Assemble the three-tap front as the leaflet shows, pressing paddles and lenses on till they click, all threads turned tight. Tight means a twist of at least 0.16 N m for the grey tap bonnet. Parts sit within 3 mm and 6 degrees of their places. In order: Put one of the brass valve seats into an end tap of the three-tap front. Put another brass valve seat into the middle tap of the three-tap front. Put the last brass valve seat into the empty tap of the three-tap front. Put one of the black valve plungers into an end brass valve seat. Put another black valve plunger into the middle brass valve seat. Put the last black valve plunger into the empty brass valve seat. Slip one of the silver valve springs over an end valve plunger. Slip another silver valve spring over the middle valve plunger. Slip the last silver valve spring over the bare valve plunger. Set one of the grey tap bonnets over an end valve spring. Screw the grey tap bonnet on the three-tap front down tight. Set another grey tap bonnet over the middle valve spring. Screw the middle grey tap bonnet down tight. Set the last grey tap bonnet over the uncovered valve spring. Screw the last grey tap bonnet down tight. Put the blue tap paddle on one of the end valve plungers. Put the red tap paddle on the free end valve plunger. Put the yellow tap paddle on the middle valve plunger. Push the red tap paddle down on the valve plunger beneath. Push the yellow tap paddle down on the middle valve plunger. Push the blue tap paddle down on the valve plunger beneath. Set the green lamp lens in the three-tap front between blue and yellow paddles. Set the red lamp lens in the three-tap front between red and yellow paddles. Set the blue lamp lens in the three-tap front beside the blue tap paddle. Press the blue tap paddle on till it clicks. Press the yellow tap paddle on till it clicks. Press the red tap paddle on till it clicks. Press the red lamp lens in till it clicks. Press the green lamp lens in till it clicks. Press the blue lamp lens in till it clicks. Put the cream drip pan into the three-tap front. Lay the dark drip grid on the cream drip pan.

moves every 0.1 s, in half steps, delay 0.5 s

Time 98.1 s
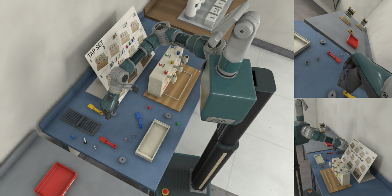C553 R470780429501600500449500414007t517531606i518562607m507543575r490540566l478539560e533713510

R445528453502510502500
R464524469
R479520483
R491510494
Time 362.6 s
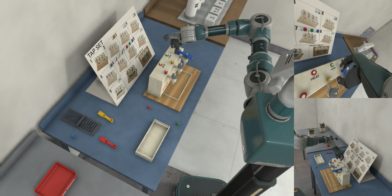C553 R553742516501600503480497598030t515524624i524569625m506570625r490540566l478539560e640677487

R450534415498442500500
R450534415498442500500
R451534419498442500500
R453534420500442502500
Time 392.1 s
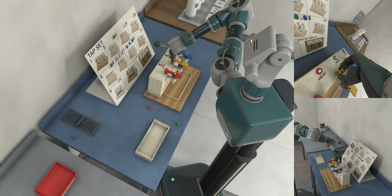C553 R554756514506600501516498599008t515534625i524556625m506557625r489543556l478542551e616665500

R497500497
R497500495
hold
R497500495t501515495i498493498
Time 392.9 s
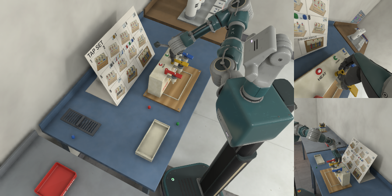C553 R554756514507600501516498599008t515534625i524556625m506557625r489543556l478542551e616665500

R500502498t501512496i498494498m500492496
R498502498
Rm500493497
hold
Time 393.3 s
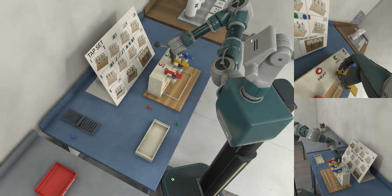C553 R554756514506600501516498599008t515534624i524557625m506558626r489543556l478542551e616665500

hold
R498502498
R498506498
R498508498
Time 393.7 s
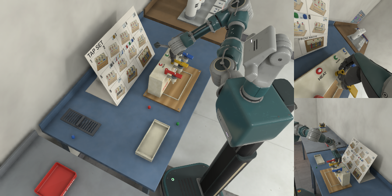C553 R554757514506600501516498599008t515534624i524557625m505557625r489543556l478542551e616665500

R498506498t500509497i499495498m500495498
R498504498t500503499i500498499m500498499
Rt500499500i500501500m500501500
Rt500499500i500502500m500501500
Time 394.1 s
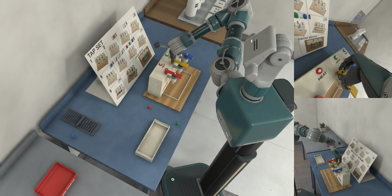C553 R554757514506600501516498599008t515534624i523557625m505557625r489543556l478542551e615665500

Rt500498500i500502500m500502500
Ri500503500m500502500
Rt501495500i500507500m500506500r500499501l500499501
Ri500507500m500508499r500499502l500500503
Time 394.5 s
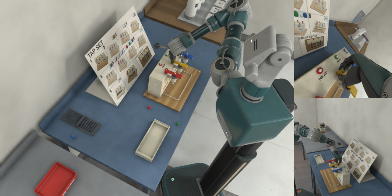C553 R554759514506600501516498599010t515533624i524557625m505558626r489543556l478542551e615665500

Rt500497500m501505499r500498506l500499504
Rm501502500r500499504l501498506
R501498496r501498504
R501492496r501498503l501500502
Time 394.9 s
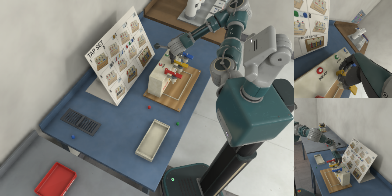C553 R554759514506600501516498599014t515531624i524560625m505560626r489543556l478542551e615665500

R500486498r500499503l501500502
R500478498e515500495
R500474498
R498474498r500501501
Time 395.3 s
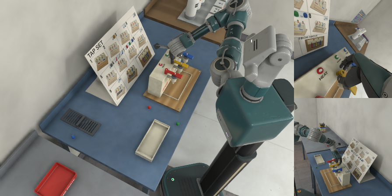C553 R554759514506600501516498599025t515527624i524567625m506567625r490541561l478540556e615666500

R498480498r500501501
R498488498r500501501
hold
hold
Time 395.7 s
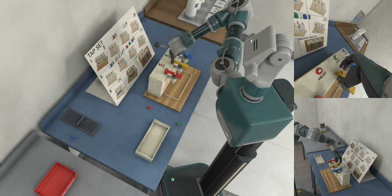C553 R554755514506600501516498599025t515527624i524567625m506567625r490539564l479540559e618665499

hold
Rt504502500i500504501
Rt527513497i502523501m500512503r500499505l500499501
Rt546533485i503551491m500542503r498509535l499500516
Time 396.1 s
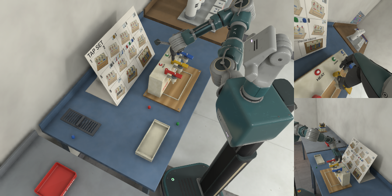C553 R554752514506600501516498599025t515527624i524567625m506567625r490540565l479540559e619664499

Rt545550469i502560479m499571488r493551554l492520540
Rt521557458i501550472m498566476r493595531l482563537
Rt493548462i500525482m498539478r494588500l480577511
Rt489527478i500511490r499549482l485558487
Rt493508494i499500501m499502498l495523486
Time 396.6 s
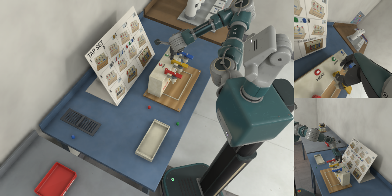C553 R554752514506600501516498599033t543540622i526592626m507583630r490539577l479538564e619664499

Rt499493506i493478518m499477515r501494504
Rt494478513i490446529m499431516r502455516l502484509
Rt483465512i492421522m501404483r506414496l513442510
Rt470457502i497432507m502425454r507417458l520424480
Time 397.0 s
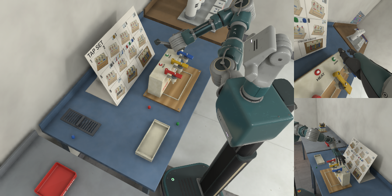C553 R554752514506600501516498599031t563598577i527640600m505648608r482632609l460607599e619664499

Rt472464494i501460497m502466457r504452451l515444460
Rt480477493m501493481l510480463
Rt491492496i500497499m501498493
Rt494498497m500500495r500500494l501500495
